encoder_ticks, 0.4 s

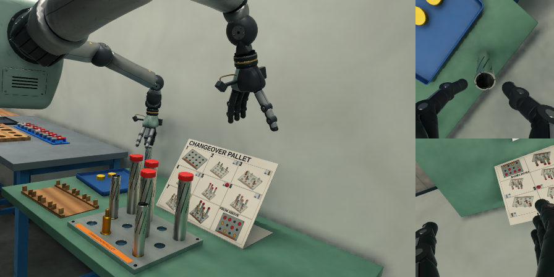R joints 144 64 -133 105 -74 10 37, 562 -425 426, 35 0 -94, 1 100 0, 126, tips 0 -75 145, 23 74 147, 0 74 147, -23 74 147. L joints 92 29 -127 43 -65 26 -26, 670 411 165, 0 2 -100, 71 70 1, 46, tips 0 33 144, 23 -102 129, 0 -31 146, -23 -101 131. Torso joints 876. Base. Camera -66 -1099 524, 57 80 -18, 82 -56 12
3682,2780,531,3240,1206,2162,2468,126,0,-75,145,23,74,147,0,74,147,-23,74,147,3094,2380,604,2540,1312,2339,1754,46,0,33,144,23,-102,129,0,-31,146,-23,-101,131,876,0,0,2048

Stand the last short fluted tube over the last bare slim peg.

3683,2781,531,3240,1206,2162,2468,126,0,-75,145,23,74,147,0,74,147,-23,74,147,3058,2358,596,2497,1332,2350,1750,40,0,29,144,23,-102,130,0,-26,146,-23,-103,129,876,0,0,2048
